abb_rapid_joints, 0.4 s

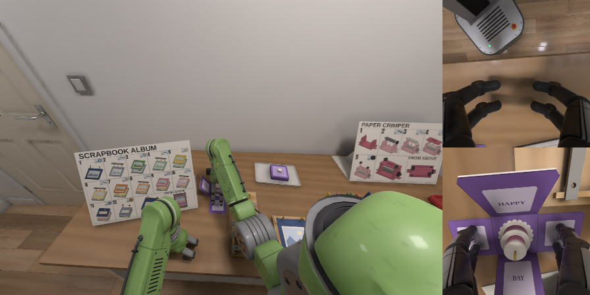R joints 6 -5 70 50 116 152 -38, 523 -243 14, 0 0 -100, -85 53 0, 126, tips 19 -74 146, 18 75 146, -18 74 147, -18 -75 146. L joints -36 -38 86 68 112 157 21, 356 1 14, 0 0 -100, 59 81 0, 46, tips 18 31 131, 18 -31 131, -18 -31 131, -18 32 131. Torso joints 594. Base. Camera 108 -40 651, 68 -36 -64, -46 -89 0
T_ROB_R: MoveAbsJ [5.8,-5.5,69.8,50.2,116.0,152.4,-37.7], vmax, fine, tool0;
T_ROB_R: g_MoveTo 126.1;
T_ROB_R: Set_thumb [18.6,-74.0,146.5];
T_ROB_R: Set_index [18.4,74.7,146.3];
T_ROB_R: Set_middle [-18.4,73.9,146.7];
T_ROB_R: Set_ring [-18.4,-74.5,146.3];
T_ROB_L: MoveAbsJ [-35.6,-37.7,86.3,67.9,111.8,157.2,21.3], vmax, fine, tool0;
T_ROB_L: g_MoveTo 46.4;
T_ROB_L: Set_thumb [18.4,31.2,130.9];
T_ROB_L: Set_index [18.4,-31.3,130.9];
T_ROB_L: Set_middle [-18.4,-31.2,130.8];
T_ROB_L: Set_ring [-18.4,31.6,131.0];
Set_torso [593.6];
Set_base [0.0,0.0,0.0];

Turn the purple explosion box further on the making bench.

T_ROB_R: MoveAbsJ [3.1,-18.3,77.2,56.9,112.9,156.0,-37.1], vmax, fine, tool0;
T_ROB_R: Set_thumb [18.8,-73.7,146.4];
T_ROB_R: Set_index [18.4,74.5,146.4];
T_ROB_R: Set_middle [-18.4,74.6,146.6];
T_ROB_R: Set_ring [-18.4,-73.5,146.7];
T_ROB_L: MoveAbsJ [-35.6,-37.7,86.3,67.8,111.8,157.2,21.3], vmax, fine, tool0;
T_ROB_L: g_MoveTo 46.9;
T_ROB_L: Set_index [18.4,-31.3,130.8];
T_ROB_L: Set_middle [-18.4,-31.3,130.7];
T_ROB_L: Set_ring [-18.4,31.7,131.0];
